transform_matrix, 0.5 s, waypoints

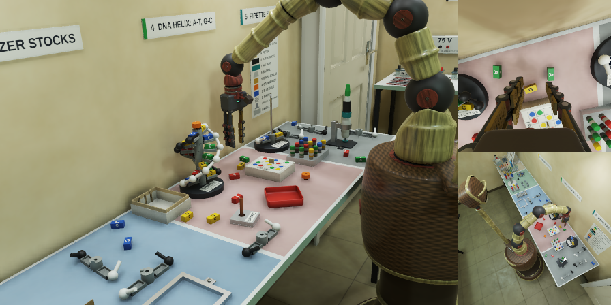R 650 -169 105, 0 0 -100, -55 -84 0, 44. Base. Camera 307 1248 603, 24 -91 -35, -97 -23 -5
matrix: 0.836 -0.549 0.004 0.650 -0.549 -0.836 -0.005 -0.169 0.006 0.002 -1.000 0.105; gripper: 0.044
base: 0.000 0.000 0.000

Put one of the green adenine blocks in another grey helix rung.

matrix: 0.836 -0.549 0.005 0.650 -0.549 -0.836 -0.002 -0.169 0.005 -0.001 -1.000 0.104
base: -0.016 -0.036 0.000
